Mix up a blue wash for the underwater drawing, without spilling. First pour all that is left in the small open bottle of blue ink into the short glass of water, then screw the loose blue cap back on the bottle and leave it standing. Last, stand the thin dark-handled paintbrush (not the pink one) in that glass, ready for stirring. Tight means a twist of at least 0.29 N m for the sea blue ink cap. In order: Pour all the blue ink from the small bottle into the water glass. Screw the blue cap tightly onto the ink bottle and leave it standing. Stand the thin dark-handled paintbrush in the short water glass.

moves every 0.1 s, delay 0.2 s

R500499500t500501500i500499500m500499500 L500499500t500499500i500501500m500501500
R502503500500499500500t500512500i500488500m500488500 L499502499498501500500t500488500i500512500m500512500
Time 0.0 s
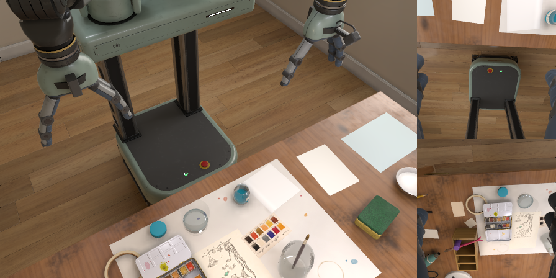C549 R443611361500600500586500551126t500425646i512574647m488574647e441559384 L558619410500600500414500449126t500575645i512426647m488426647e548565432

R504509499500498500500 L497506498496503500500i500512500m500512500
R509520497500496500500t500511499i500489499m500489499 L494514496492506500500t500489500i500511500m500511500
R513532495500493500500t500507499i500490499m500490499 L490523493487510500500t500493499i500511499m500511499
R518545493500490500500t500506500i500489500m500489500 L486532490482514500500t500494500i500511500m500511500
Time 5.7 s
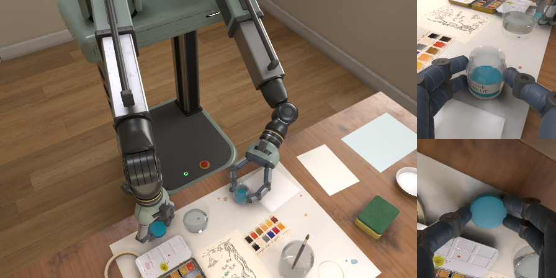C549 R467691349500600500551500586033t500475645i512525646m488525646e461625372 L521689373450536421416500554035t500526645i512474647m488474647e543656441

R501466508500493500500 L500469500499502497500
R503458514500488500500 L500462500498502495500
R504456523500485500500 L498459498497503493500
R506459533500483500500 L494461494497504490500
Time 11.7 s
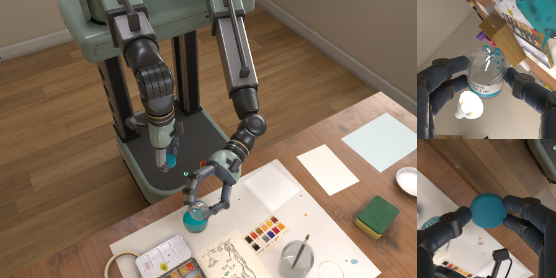C549 R473666382500600500514500599033t500475645i512525646m488525646e464604405 L494668351447515417565570471035t500526645i512474647m488474647e522649424

hold
hold
hold
hold
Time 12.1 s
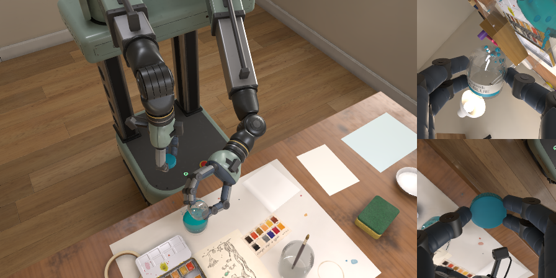C549 R473666382500600500514500599033t500475645i512525646m488525646e464604405 L494668351447514416566569469035t500526645i512474647m488474647e522650424

L501499500503500501500
L501498499508499503500
L502497497515497507500
L503497496521494510500
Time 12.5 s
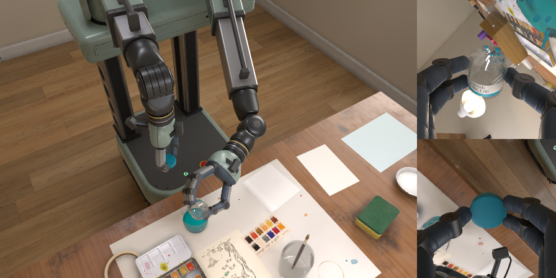C549 R473666382500600500514500599033t500475645i512525646m488525646e464604405 L494668351447514416566569469035t500526645i512474647m488474647e522650424

L504497495525492513500
L505497495528491515500
L505497496529488518500
L506497498529486521500
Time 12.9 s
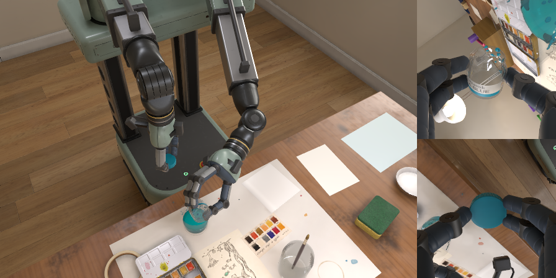C549 R473666382500600500514500599033t500475645i512525646m488525646e464604405 L495668349449527418559580489035t500526645i512474647m488474647e522643422

L506497499529483523500
L506498500529482524500
L507498501529481524500
R501499500 L509498503528481525500
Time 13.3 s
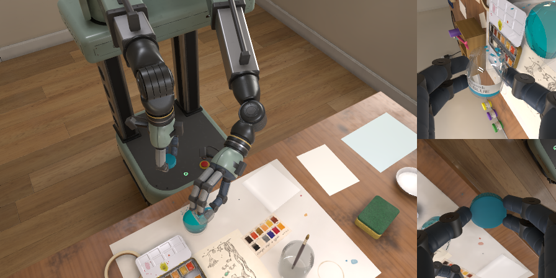C549 R473666382500600500514500599033t500475645i512525646m488525646e464604405 L497668348453543423538589526035t500526645i512474647m488474647e521635419

R505498499500498500500 L514497510525481527500
R511498498500496500500 L521498519521481529500
R520497496500493500500 L529497529517481530500
R530497494500491500500 L534497537514481532500
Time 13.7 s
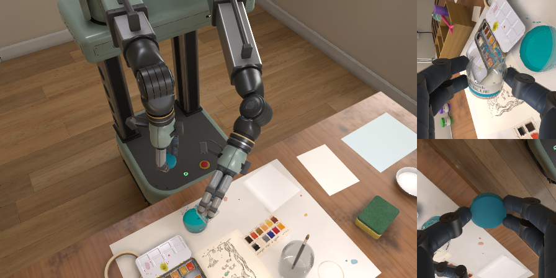C549 R474666382500600500513500599033t500475645i512525646m488525646e464603405 L500668350455554429504581559035t500526645i512474647m488474647e523629417

R540495492500487500500 L537497541512481533500
R548495490500485500500 L537498542512481533500
R553494489500483500500 L533504538512481533500
R554495488500482500500 L528512532512482532500
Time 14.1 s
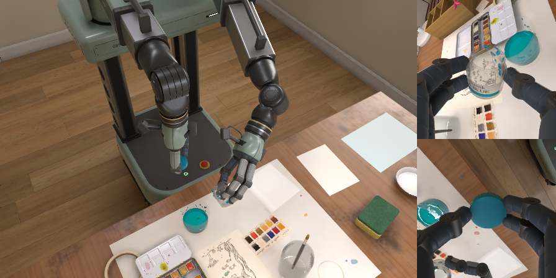C549 R483665380500600500503500600033t500475645i512525646m488525646e472603402 L510667361452550428462562568035t500526645i512474647m488474647e533630428

R553497489500483499500 L519526521512483531500
R550499489500483499500 L511536512512485530500
R546503490500485499500 L504541505510488527500
R541506491500486500500 L502540502509490522500
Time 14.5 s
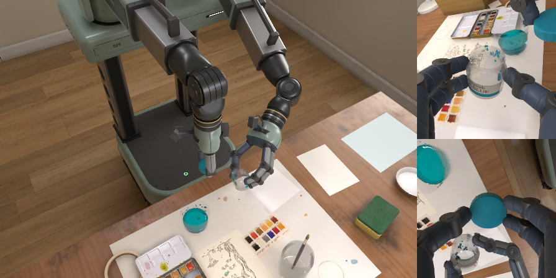C549 R501664376500600500483500599033t500475645i512525646m488525646e488602397 L520671372451542424429531563035t500526645i512474647m488474647e541637440

R533508493500489500500 L500534500506493514500
R526509495500491500500 L500526500504496508500
R518508496500494499500 L499517500
R512506498499496499500 L500511501
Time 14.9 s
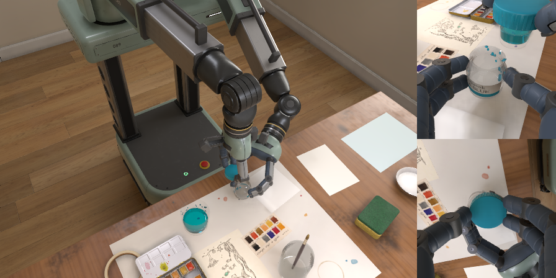C549 R515665372500600500467500594033t500475645i512525646m488525646e501603392 L522684373450536422417503555035t500526645i512474647m488474647e543651441

R506503499
hold
hold
R500499500
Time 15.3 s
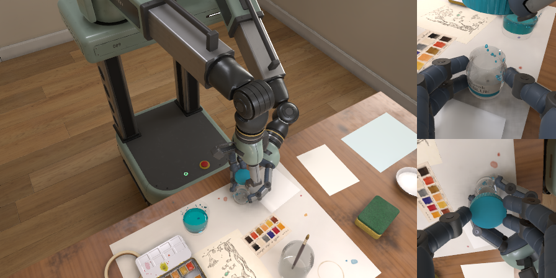C549 R520668371500600500461500592033t500475645i512525646m488525646e505606391 L521689373450536421416500554035t500526645i512474647m488474647e543656441

hold
hold
R500503500
R500507500
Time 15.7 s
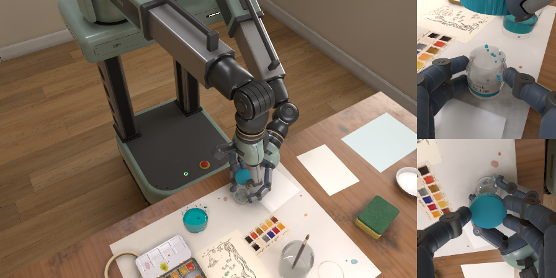C549 R520668371500600500461501592033t500475645i512525646m488525646e505606391 L522689373450536422416500554035t500526645i512474647m488474647e543656441

R500516500
R500522500
R500524500
R500523500
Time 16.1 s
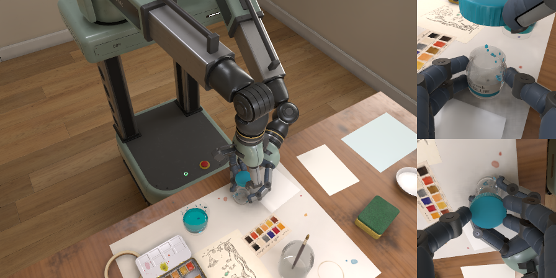C549 R521670371500600499461501592033t500475645i512525646m488525646e505608391 L522689373450536422416500554035t500526645i512474647m488474647e543655441

R500519500
R500515500
R500510500
R500507501
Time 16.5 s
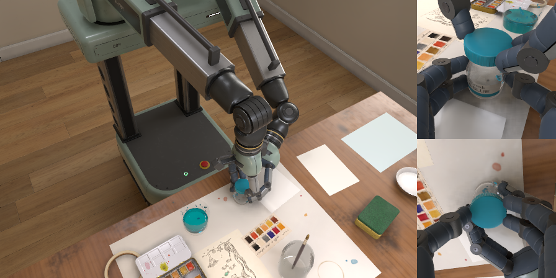C549 R521679371500600500461500592033t500475645i512525646m488525646e505615391 L522689373450536422416500554035t500526645i512474647m488474647e543655441

hold
hold
hold
R500502500501508500500t500520493i500483495m500483495
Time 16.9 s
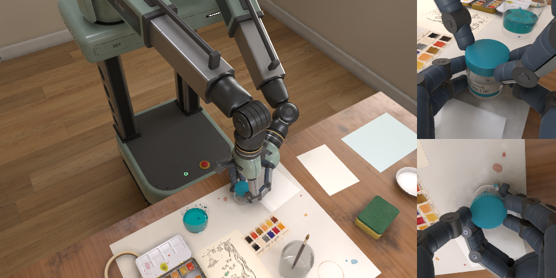C549 R521681371500600499461501592032t500476645i512525646m488525646e505617391 L522689373450536422416500554035t500526645i512474647m488474647e543656441

R499502500501519500500t500522492i500481494m500481494
R499502500500533500500t500523491
R499502500500545500500i500480494
R499502500500552500500i500481494
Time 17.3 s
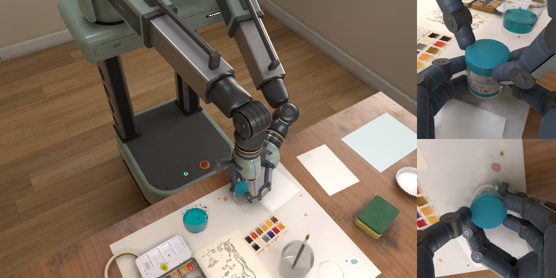C549 R521681371501600500469500595032t500476645i512525646m488525646e505617391 L522689373450536422416500554035t500526645i512474647m488474647e543656441

R499502500500555500500
R499502500500555500500
R499502500501555500500
R499502501501556500500
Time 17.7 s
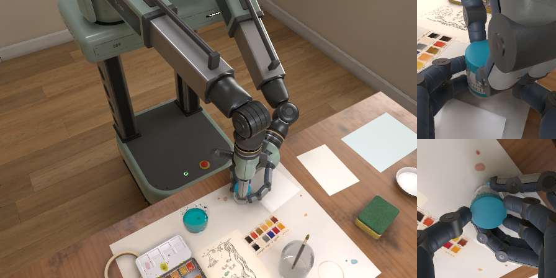C549 R520681371501600500523500597032t500476645i512525646m488525646e505617391 L522689373450536422416500554035t500526645i512474647m488474647e543656441

R499502501501556500500
R499502501500556500500
R499501501500555500500
R500501501500555500500
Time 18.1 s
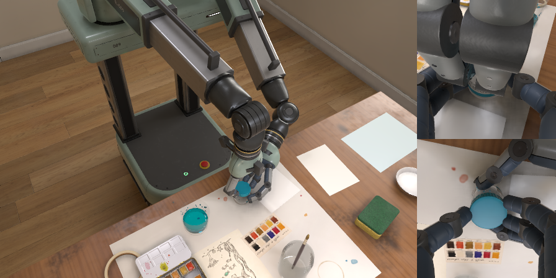C549 R520681371500600500577500564032t500476645i512525646m488525646e505617391 L521689373450536422416500554035t500526645i512474647m488474647e543656441

R500501501500556500500
R500501501500556500500
R500501501500556500500
R500501501500556500500
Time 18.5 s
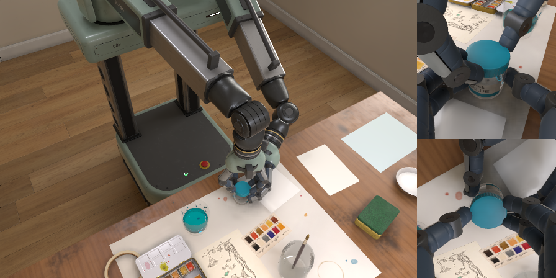C549 R520681371500600500600500505032t500476645i512525646m488525646e505617392 L522689373450536422416500554035t500526645i512474647m488474647e543656441

R500501501500556500500
R501501501500555500500
R501501501500555500500
R501501501500555500500
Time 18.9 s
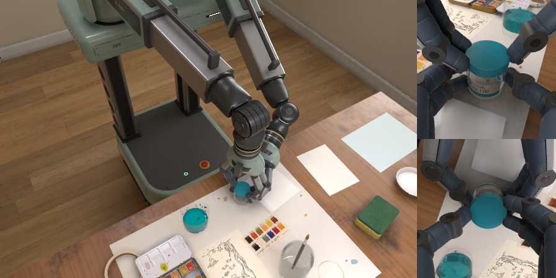C549 R520682372500600500582500443032t500476645i512525646m488525646e505617392 L521689373450536422416500554035t500526645i512474647m488474647e543656441

R501501501500556499500
R501501500500556499500
R501501500500556500500
R501500500500556500500
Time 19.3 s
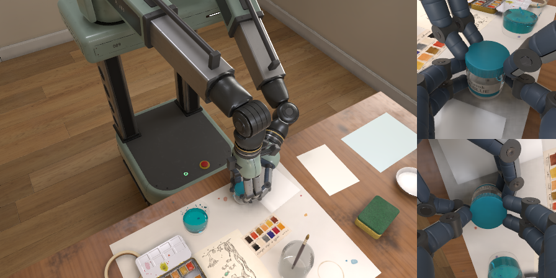C549 R520682372500600500532500405032t500476645i512525646m488525646e505617392 L521689373450536422416500554035t500526645i512474647m488474647e543656441

R501500500500556500500
R501500500500556500500
R501500500500555500500
R501500499500555500500
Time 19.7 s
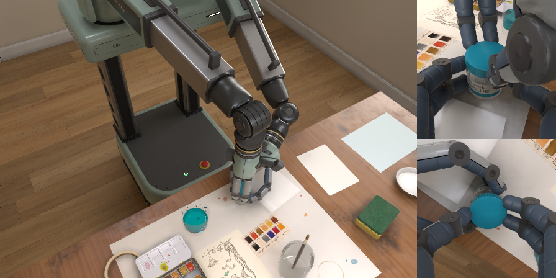C549 R521682372500600500468500405032t500476645i512525646m488525646e506617392 L521689373450536422416500554035t500526645i512474647m488474647e543656441

R501500499500554500500
R500500499500547500500
R500500499500537500500
R500500500500523500500
